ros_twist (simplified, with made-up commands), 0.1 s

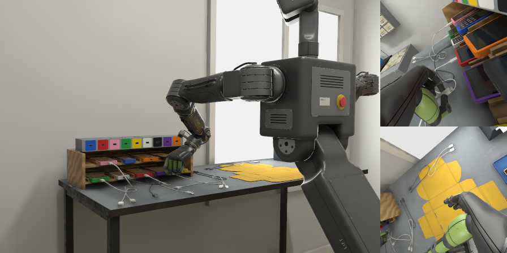R 471 -419 270, -4 91 -42, 55 -33 -77, 96, tips 15 -12 123, 21 106 124, 4 106 125, -13 107 122, -28 104 102. L 522 197 30, 11 15 -98, 16 -98 -13, 0, tips 19 -36 105, 19 -56 108, 7 -45 63, -10 -43 56, -22 -42 51. Base. Camera -733 999 303, 81 -58 -5, -58 -82 1

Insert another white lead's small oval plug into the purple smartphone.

right_twist: {linear: {x: 0.000, y: 0.000, z: 0.000}, angular: {x: 0.00, y: 0.00, z: 0.00}}
right_gripper: {position: 0.096}
right_thumb: {thumb_x: 0.000, thumb_y: 0.000, thumb_z: 0.000}
right_index: {index_x: 0.000, index_y: 0.000, index_z: 0.000}
right_middle: {middle_x: 0.000, middle_y: 0.000, middle_z: 0.000}
right_ring: {ring_x: 0.000, ring_y: 0.000, ring_z: 0.000}
right_little: {little_x: 0.000, little_y: 0.000, little_z: 0.000}
left_twist: {linear: {x: 0.032, y: 0.001, z: -0.014}, angular: {x: 0.00, y: 0.00, z: 0.00}}
left_gripper: {position: 0.000}
left_thumb: {thumb_x: 0.000, thumb_y: 0.000, thumb_z: 0.000}
left_index: {index_x: 0.000, index_y: 0.000, index_z: 0.000}
left_middle: {middle_x: 0.000, middle_y: 0.000, middle_z: 0.000}
left_ring: {ring_x: 0.000, ring_y: 0.000, ring_z: 0.000}
left_little: {little_x: 0.000, little_y: 0.000, little_z: 0.000}
cmd_vel: {linear: {x: 0.000, y: 0.000}, angular: {z: 0.00}}
